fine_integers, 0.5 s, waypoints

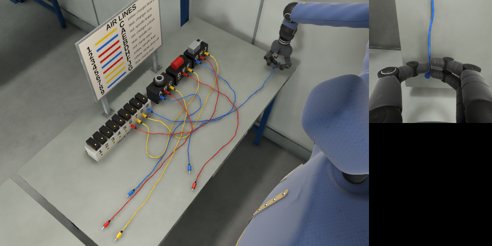R 563 -870 895, 2 0 -100, 100 6 2, 0, tips 0 -12 158, 15 8 159, -15 10 160. Base. Camera 125 410 2230, 36 -42 -83, -76 -65 0
56309,-86950,89543,21488,22716,112,0,0,-1248,15789,1517,769,15882,-1517,1014,16012,0,0,0

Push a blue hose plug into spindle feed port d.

61154,-78008,94180,17300,26024,-146,0,0,-893,15585,1517,558,15778,-1517,564,15799,1,2,-1
